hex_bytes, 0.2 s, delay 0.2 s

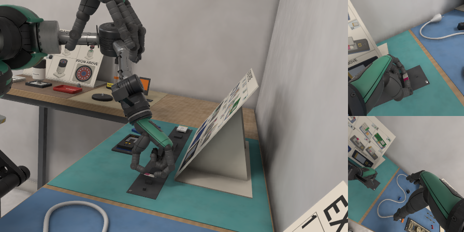R -115 51 544, 0 100 0, 99 0 -13, 96, tips 15 -12 123, 21 106 124, 4 106 125, -13 107 122, -28 104 102. L -10 339 653, -9 94 -32, -98 -2 20, 10, tips 17 -28 106, 18 -63 108, 7 -44 70, -10 -41 63, -22 -40 57. Base. Camera 359, 4 27 96, 99 -14 0

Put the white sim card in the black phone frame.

8008008008008008000008008008008008008008008008008008008008008008007218B57307607C99D8EA2800800800800800800800800800800800800800800800800800800
